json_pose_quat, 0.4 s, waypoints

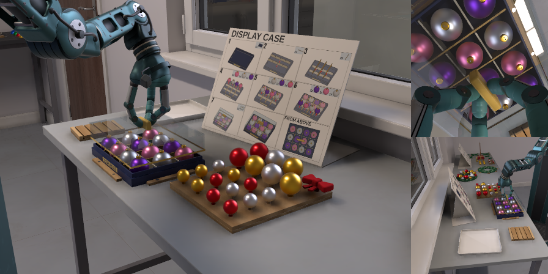R 522 -242 103, 3 13 -99, 55 83 12, 6, tips 0 -8 148, 16 9 152, -7 4 148. Base. Camera -607 -337 449, 94 -4 -33, -5 -100 -3
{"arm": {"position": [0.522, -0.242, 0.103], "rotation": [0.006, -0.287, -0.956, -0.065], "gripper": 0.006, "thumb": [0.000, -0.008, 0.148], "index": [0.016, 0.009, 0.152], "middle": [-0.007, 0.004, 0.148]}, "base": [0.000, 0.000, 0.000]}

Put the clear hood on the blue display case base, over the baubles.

{"arm": {"position": [0.522, -0.242, 0.095], "rotation": [0.006, -0.288, -0.955, -0.066], "gripper": 0.000, "thumb": [0.000, 0.004, 0.140], "index": [-0.012, -0.007, 0.133], "middle": [0.010, -0.006, 0.135]}, "base": [0.000, 0.000, 0.001]}
